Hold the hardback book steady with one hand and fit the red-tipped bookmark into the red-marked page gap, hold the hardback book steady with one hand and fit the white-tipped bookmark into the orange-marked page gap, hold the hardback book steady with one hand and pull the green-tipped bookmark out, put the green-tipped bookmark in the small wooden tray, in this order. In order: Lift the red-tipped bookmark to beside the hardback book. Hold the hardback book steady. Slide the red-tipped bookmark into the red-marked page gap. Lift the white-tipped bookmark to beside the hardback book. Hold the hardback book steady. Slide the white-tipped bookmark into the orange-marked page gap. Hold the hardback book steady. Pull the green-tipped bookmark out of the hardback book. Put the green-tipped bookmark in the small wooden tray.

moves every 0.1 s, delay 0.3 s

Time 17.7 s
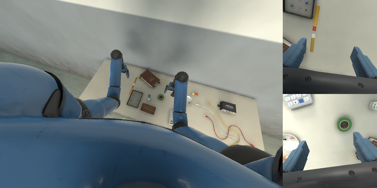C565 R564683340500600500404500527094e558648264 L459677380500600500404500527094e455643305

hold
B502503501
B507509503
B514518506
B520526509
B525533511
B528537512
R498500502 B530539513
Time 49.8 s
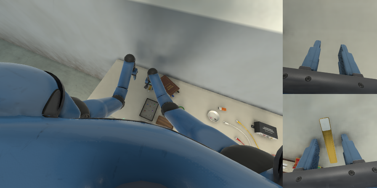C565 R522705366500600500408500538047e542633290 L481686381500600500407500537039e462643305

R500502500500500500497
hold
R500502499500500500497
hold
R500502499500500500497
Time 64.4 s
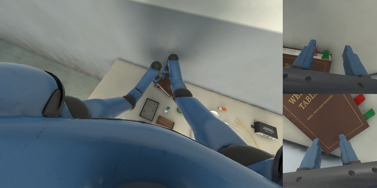C565 R559690384500600500401500485039e558620305 L529690368500600500438500578058e481638304

R499510499 L502513501
R499511498 L500508501
hold
hold
hold
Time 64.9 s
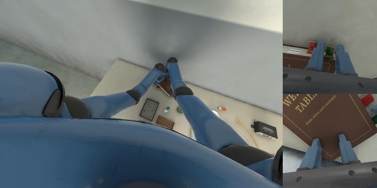C565 R560697385500600501401500486039e558618308 L535700373500600500438500579027e486633310

hold
hold
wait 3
L501502503
L501502504
hold
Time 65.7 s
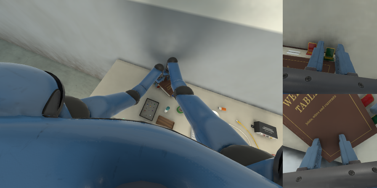C565 R560697385500600500401500486039e558618308 L535700373500600500438500579027e486633310

hold
L501501501500500500492
hold
hold
L500501502
L500501502499500500492
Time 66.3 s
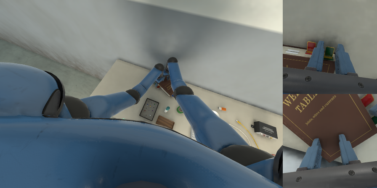C565 R560697385500600500401500486039e558618308 L535701373500600500438500579027e487633311

hold
hold
L498502500
L496502498500500500493
L492501495
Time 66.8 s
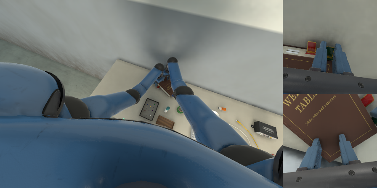C565 R560697385500600500401500486039e558618308 L535701373500600500438500579017e487632311

L487501492
L485501489
L484501488
L484501489
L483502489
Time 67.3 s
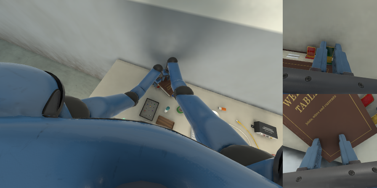C565 R559697385500600500401500486039e558618308 L532701371501600500438500579017e483636307

L483502488
L484501489
L486501490
L487501490
L490501493
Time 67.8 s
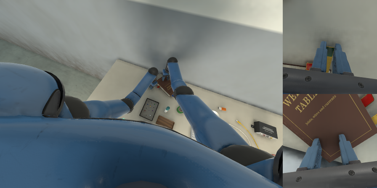C565 R560697385500600500401500486039e558618308 L523701364501600500438500579017e476643299

hold
hold
R499510498 L501499502
R499502498 L500490502
R499491498 L500479502
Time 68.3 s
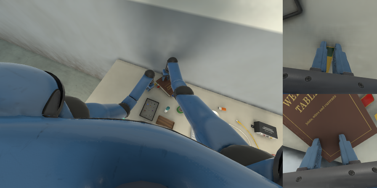C565 R560697385500600500401500486039e558618308 L517701359500600500438500579017e471646293

R499476499 L500475501
R499465499 L500477499
R500469499 L500487498
R500478499 L500496499
R500489500
